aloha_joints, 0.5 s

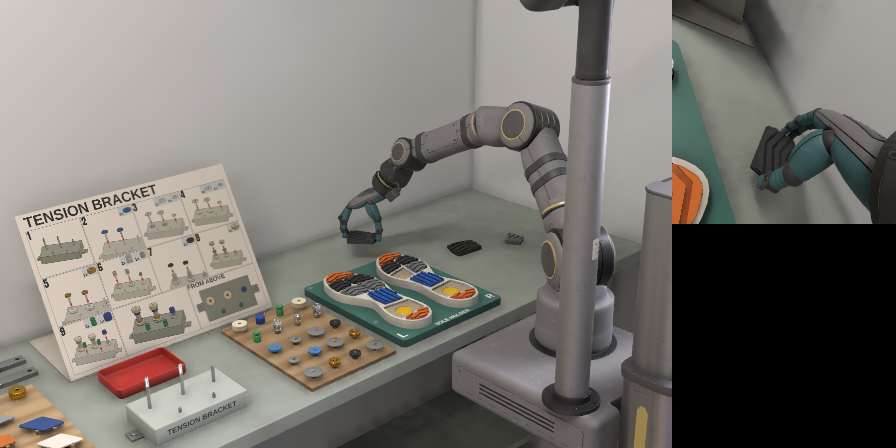R joints 29 43 33 80 0 31 -37, 624 2 55, 0 0 -100, 89 46 0, 64, tips 12 2 105, 18 78 106, 3 80 105. Torso joints 510. Base. Camera -843 1229 844, 73 -57 -37, -63 -78 -4
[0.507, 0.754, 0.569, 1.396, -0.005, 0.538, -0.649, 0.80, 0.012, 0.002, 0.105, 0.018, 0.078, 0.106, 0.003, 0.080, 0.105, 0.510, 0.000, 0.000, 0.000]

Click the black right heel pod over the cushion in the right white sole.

[-0.331, 0.211, -0.264, 2.004, -0.535, 0.396, 0.872, 0.61, 0.012, 0.011, 0.105, 0.018, 0.074, 0.107, 0.003, 0.075, 0.105, 0.510, 0.000, 0.000, 0.000]
